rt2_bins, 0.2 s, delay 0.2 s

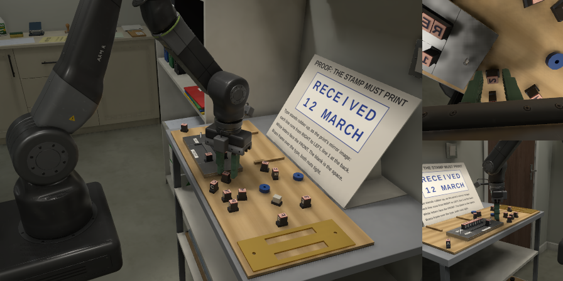R 480 0 40, 0 0 -100, 54 -84 0, 30. Base. Camera 108 -727 554, 36 81 -46, 91 -41 0

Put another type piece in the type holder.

0 128 128 128 128 128 128 226 128 128 128
